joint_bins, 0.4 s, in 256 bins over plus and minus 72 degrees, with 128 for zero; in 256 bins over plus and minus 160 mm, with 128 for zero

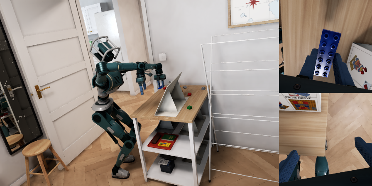R joints -36 132 43 111 -59 78 -135, 409 -255 997, 0 0 -100, 0 -100 0, 110. L joints 79 39 -77 94 -98 97 -57, 493 179 875, 0 -1 -100, 94 -35 0, 31. Torso joints 316. Base. Camera 784 -1794 1531, -24 91 -33, 97 20 -17

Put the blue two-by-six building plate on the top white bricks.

128 128 128 128 128 128 128 255 132 138 131 113 130 131 111 0 128 128 128 128
